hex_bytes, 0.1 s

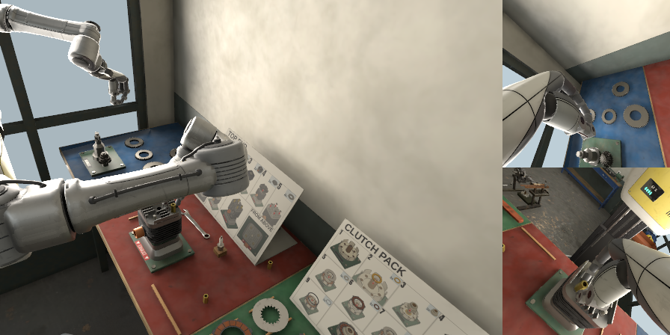R -156 714 783, -1 100 1, -67 0 -74, 9, tips 16 33 134, 16 69 135, 7 47 77, -11 43 70. L -417 588 1165, 0 100 0, -40 0 -92, 0, tips 19 -45 122, 19 -58 124, 7 -47 74, -11 -45 65. Base. Camera 1757, 6 58 82, 99 -11 0

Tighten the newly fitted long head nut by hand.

8048047FD8067F457CEB18008008008008008008077FF80E80080180E800800800800800800FFF800800800800800800800800800800800800800800800
